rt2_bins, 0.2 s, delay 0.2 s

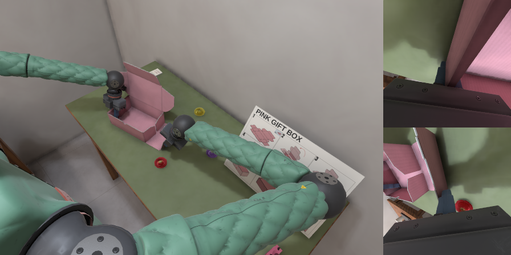R 613 36 56, 3 49 -87, -4 -87 -49, 0. L 638 378 20, -32 3 -95, -6 -100 -1, 9. Base. Camera 90 -420 959, 55 34 -76, 51 -86 -2

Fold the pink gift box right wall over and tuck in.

0 128 130 121 129 128 128 255 128 128 128 128 128 128 245 128 128 128
